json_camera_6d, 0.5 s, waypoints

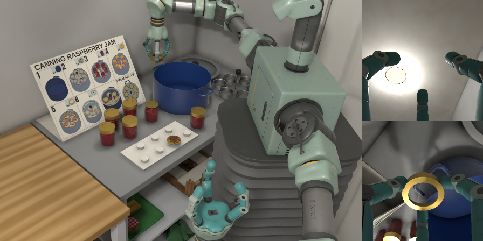R -109 -288 1704, -6 81 59, 89 31 -33, 52, tips 0 -33 146, 30 17 146, -30 17 146. L 70 121 750, 6 -81 -58, -19 -58 79, 72, tips 0 44 146, 38 -22 146, -38 -22 146. Base. Camera 926, 6 -81 -58
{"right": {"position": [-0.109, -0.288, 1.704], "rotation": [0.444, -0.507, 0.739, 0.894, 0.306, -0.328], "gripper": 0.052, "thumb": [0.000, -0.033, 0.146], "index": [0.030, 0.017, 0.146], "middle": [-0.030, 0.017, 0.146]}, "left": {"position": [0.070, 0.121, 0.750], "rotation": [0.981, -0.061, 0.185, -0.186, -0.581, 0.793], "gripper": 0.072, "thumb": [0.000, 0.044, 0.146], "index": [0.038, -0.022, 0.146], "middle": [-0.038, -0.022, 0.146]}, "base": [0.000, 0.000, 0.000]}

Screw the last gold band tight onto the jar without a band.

{"right": {"position": [-0.109, -0.260, 1.647], "rotation": [-0.396, -0.556, 0.731, 0.917, -0.191, 0.351], "gripper": 0.037, "thumb": [0.000, -0.016, 0.140], "index": [0.009, 0.005, 0.137], "middle": [-0.009, 0.005, 0.137]}, "left": {"position": [0.070, 0.121, 0.750], "rotation": [0.981, -0.061, 0.185, -0.186, -0.580, 0.793], "gripper": 0.072, "thumb": [0.000, 0.044, 0.146], "index": [0.038, -0.022, 0.146], "middle": [-0.038, -0.022, 0.146]}, "base": [0.000, 0.000, 0.000]}
